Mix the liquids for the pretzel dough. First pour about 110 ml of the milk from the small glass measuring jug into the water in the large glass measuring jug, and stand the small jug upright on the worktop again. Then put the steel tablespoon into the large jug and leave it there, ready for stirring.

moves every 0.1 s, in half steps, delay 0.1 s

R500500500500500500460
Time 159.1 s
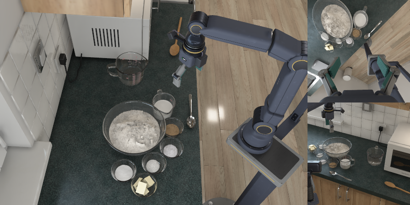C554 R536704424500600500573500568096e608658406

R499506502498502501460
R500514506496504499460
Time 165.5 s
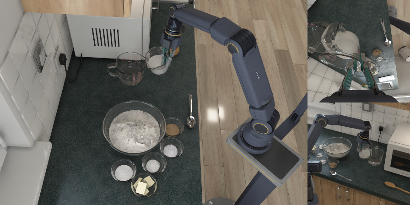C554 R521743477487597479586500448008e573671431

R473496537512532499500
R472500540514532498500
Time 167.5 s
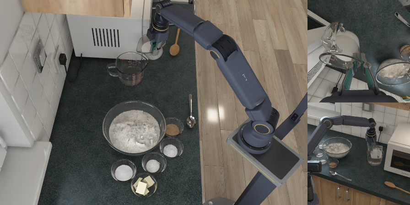C554 R510744492488599501554507416008e562679433

hold
R500498500504500499500
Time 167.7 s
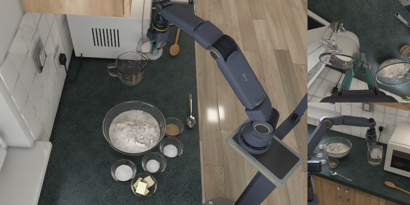C554 R510744492488599501554507416008e562679433

R499498498508500491500
R497500497509500483500
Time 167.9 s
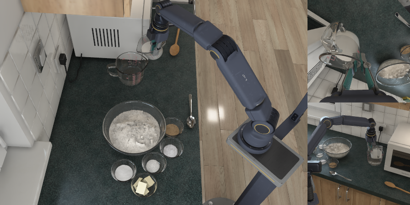C554 R510744493489599502554508416008e562679433

R495504497511500480500
R497508497513500480500
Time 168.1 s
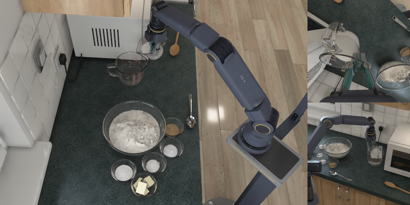C554 R510745492495600505555507416008e559681432

R496510495513500480500
R496508495511500480500
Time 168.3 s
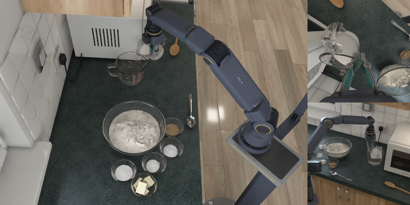C554 R509746492505599510555506417008e556683430

R496506495509500483500
R497502497507500488500
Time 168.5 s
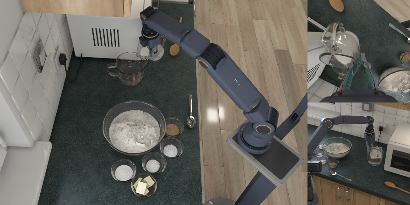C554 R509747491511599512555505417008e553685429

R497500497506500492500
R498502499506500492500
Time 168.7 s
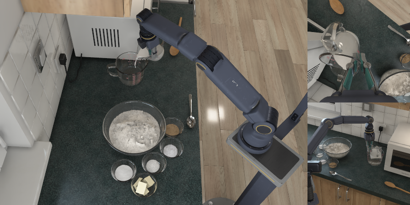C554 R508748491517597515555503417008e551687429

R496500499508500491500
R498500499508500491500
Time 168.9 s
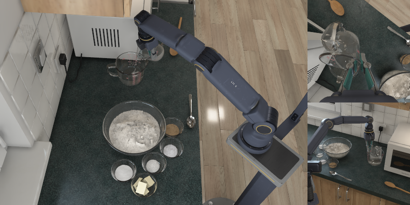C554 R508748491520597517556503417008e550688428

R498500499505500490500
R496500499505500490500
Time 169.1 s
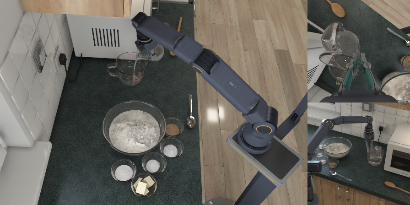C554 R508749490523595519556503417008e549690428

R498500499508500491500
R497500497508500491500
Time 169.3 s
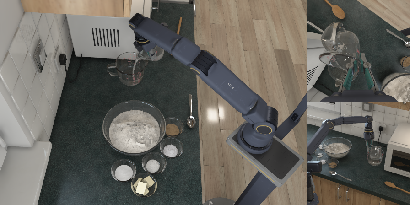C554 R507749490527594521556502417008e547692428

R498500499506500492500
R495500497505500490500
